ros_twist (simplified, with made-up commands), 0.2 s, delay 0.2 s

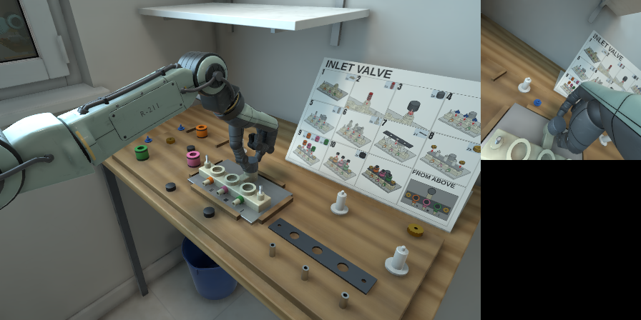R 426 -436 83, 0 0 -100, 50 -86 0, 15, tips 6 33 147, 24 80 149, 8 54 76, -14 52 68. Base. Camera -176 -351 448, 85 -8 -52, -11 -99 -2

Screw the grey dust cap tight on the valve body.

twist: {linear: {x: 0.001, y: -0.001, z: 0.017}, angular: {x: 0.00, y: 0.00, z: 0.00}}
gripper: {position: 0.023}
thumb: {thumb_x: 0.021, thumb_y: -0.032, thumb_z: 0.005}
index: {index_x: -0.004, index_y: 0.040, index_z: 0.001}
middle: {middle_x: 0.000, middle_y: -0.002, middle_z: 0.016}
ring: {ring_x: 0.000, ring_y: -0.003, ring_z: 0.014}
cmd_vel: {linear: {x: 0.000, y: 0.000}, angular: {z: 0.00}}
